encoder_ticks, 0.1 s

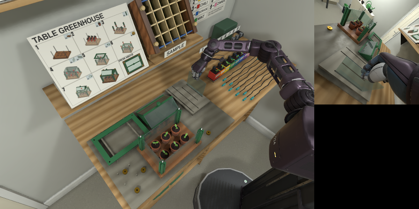R joints 99 71 -111 71 133 -63 -73, 491 -390 139, 0 0 -100, 50 87 0, 0, tips 13 35 105, 20 45 106, 5 45 105, -8 33 51, -16 31 48. Torso joints 698. Base. Camera 457 442 926, 19 -57 -80, -94 -34 2
3169,2856,783,2861,3557,1328,1219,0,13,35,105,20,45,106,5,45,105,-8,33,51,-16,31,48,698,0,0,2048

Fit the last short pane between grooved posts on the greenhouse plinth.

3266,2858,773,2866,3536,1259,1275,0,15,54,97,18,37,102,4,37,101,-8,34,50,-16,31,49,696,0,0,2048
